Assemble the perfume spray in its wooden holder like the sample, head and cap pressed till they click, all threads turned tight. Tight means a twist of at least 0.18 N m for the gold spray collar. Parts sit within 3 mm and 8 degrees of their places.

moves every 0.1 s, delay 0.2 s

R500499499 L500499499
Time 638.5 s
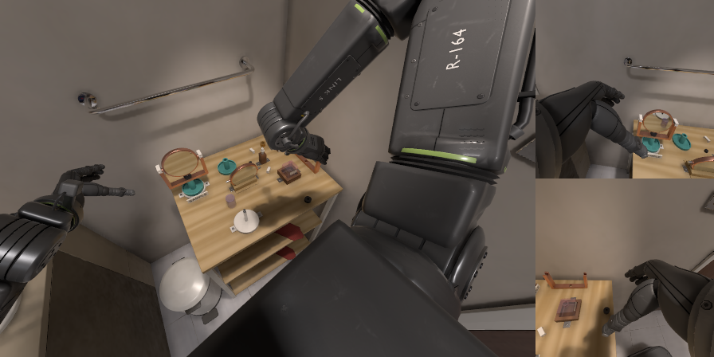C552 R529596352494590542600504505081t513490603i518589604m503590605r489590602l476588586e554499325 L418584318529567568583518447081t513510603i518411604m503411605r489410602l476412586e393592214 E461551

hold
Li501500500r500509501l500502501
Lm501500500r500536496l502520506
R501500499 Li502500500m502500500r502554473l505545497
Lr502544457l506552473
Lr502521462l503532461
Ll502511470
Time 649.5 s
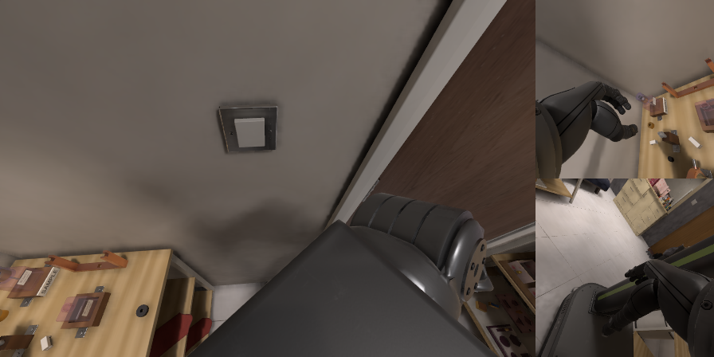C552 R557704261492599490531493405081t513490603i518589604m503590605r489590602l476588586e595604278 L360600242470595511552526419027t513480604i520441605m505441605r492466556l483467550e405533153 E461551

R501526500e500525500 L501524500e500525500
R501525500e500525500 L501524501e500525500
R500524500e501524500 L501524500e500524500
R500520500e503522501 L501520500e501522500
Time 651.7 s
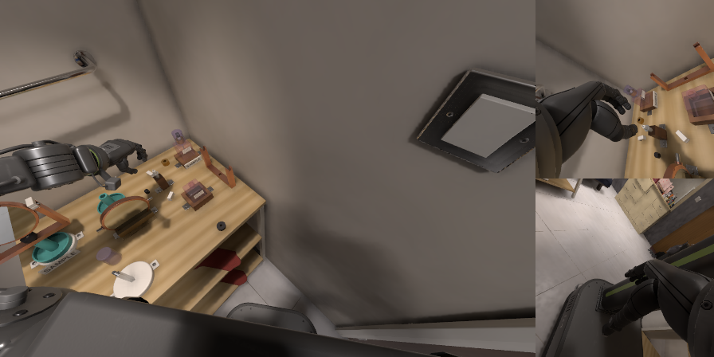C552 R557703207487599500445493417081t513490603i518589604m503590605r489590602l476588586e595604187 L421599351490595531468526409027t513480604i520441605m505441605r492466556l483467550e378533260 E513551

E553500
hold
hold
hold
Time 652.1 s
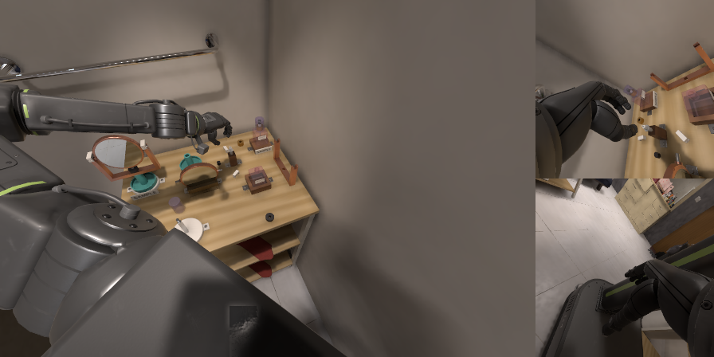C552 R544703189488599505418493443081t513490603i518589604m503590605r489590602l476588586e572604157 L469599372502595532437526427027t513480604i520441605m505441605r492466556l483467550e396533303 E534551

hold
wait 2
L500508511497500500500
L501517523492500501500
L501527536487500501500
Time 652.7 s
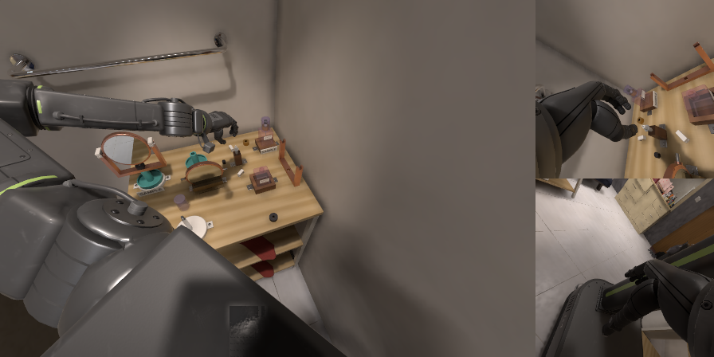C552 R543703188488599505417493444081t513490603i518589604m503590605r489590602l476588586e570604156 L471599373503595532436526428027t513480604i520441605m505441605r492466556l483467550e397533305 E535551

L501532543483499501500
L500534543482499501500
L500534537483499501500
L500532526487500501500
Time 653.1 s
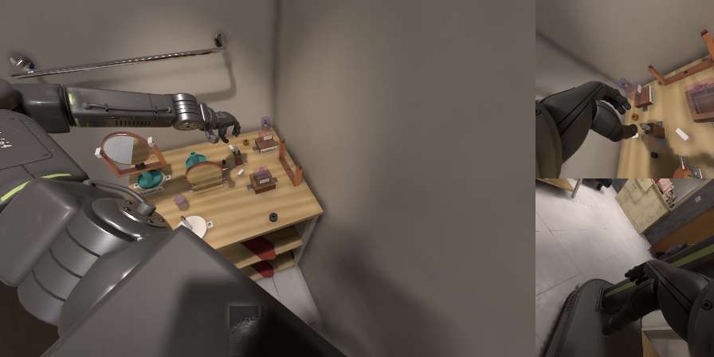C552 R543703188488599505417493444081t513490603i518589604m503590605r489590602l476588586e570604156 L472607383501598519436515425027t513480604i520441605m505441605r492466556l483467550e401541314 E535551

L501527516492500500500
L501517508
L501507502499500501500
hold
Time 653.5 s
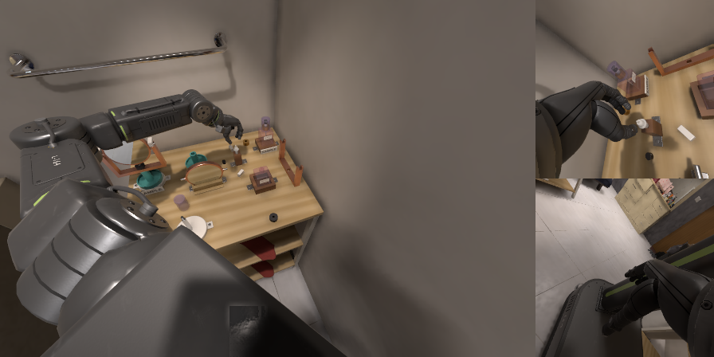C552 R543703188488599505417493444081t513490603i518589604m503590605r489590602l476588586e570604155 L472618393500600501436501423027t513480604i520441605m505441605r492466556l483467550e407563321 E535551

hold
hold
L500508499
L500517499t500498500i500502500m500502500
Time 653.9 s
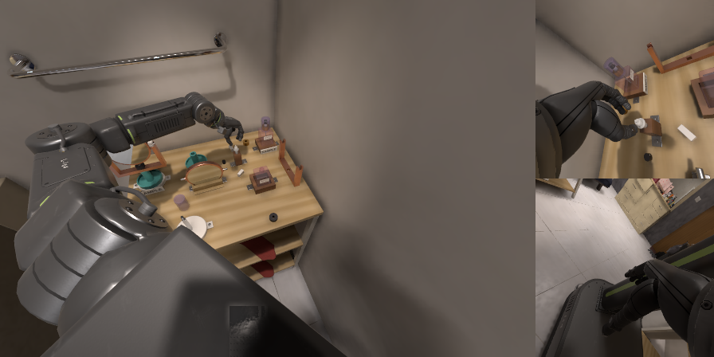C552 R543703188488599505417493444081t513490603i518589604m503590605r489590602l476588586e570604156 L472620394500600500436500423027t513480604i520441605m505441605r492466556l483467550e408566321 E535551

L500522499t500497500i500501500m500501500r500500499
L500519499t501492498i500503499m500503499r500500498l500500499
L500512499t500499500i500501500m500500501r500500499l500501500
Lt500497500i500502500m500502500
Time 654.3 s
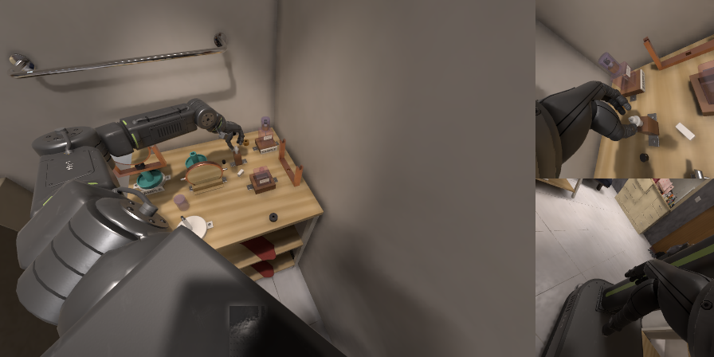C552 R543703188488599505417493444081t513490603i518589604m503590605r489590602l476588586e570604156 L472626394500600500436500423024t513478604i520442605m505442605r492466555l482467550e409568321 E535551

Lt499503502i500500501m500501501r500500501l500500501
Lt500499500m500502499
Lt500494498i500503499m500504499r500499498l500499499
Lt500495500i500505500m500505500r500500501l500500501
L500499499i500505500r500500501l500500501
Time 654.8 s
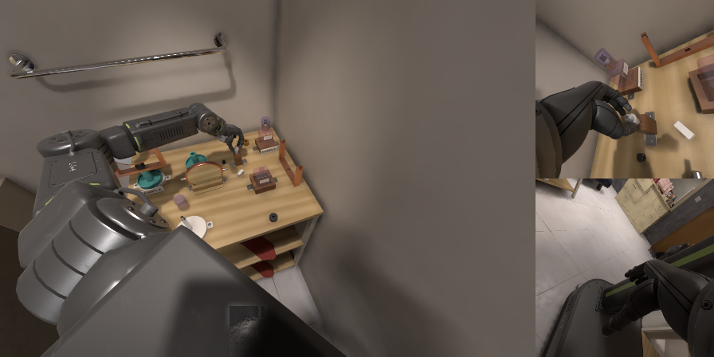C552 R543703188488599505417493444081t513490603i518589604m503590605r489590602l476588586e570604156 L472628394500600500436500423020t513477605i520443605m505444605r492466555l482467550e409569321 E535551

Lm500504501
Lt500497500i500505500m500505500
Lt500495500i500505500m500505500
Lt499500500i500505500m500500499
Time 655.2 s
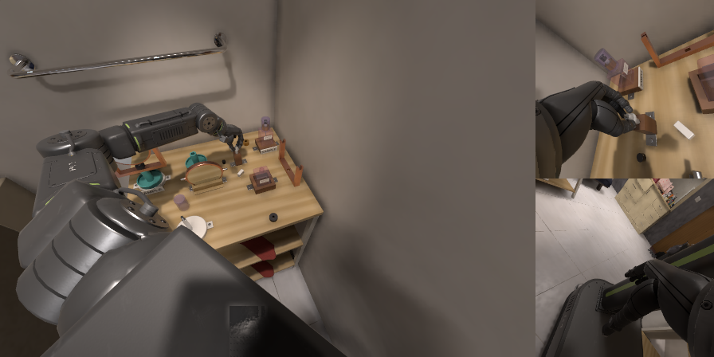C552 R543703188488599505417493444081t513490603i518589604m503590605r489590602l476588586e570604156 L472628394500600500436500423011t513472605i520449605m505449605r492466556l482467551e409569321 E535551

Li500506500m500500499
Lt500495498i500502499m500503498l500500499
Lt502490497i499502498m500505499r500500498l500500498
Lt502492498i499500499m500504499
